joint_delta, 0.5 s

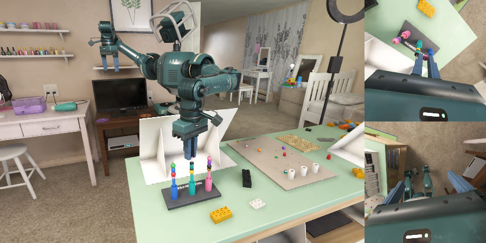R joints 138 43 -107 107 -53 97 -120, 376 -177 404, 0 0 -100, 0 -100 0, 110. L joints 87 58 -83 54 86 -92 -99, 531 522 189, 0 0 -100, 100 -8 0, 13. Torso joints 397. Base. Camera 959 866 504, -70 -62 -35, -66 75 -1

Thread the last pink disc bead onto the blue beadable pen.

L516434472484515506455487 B500500500
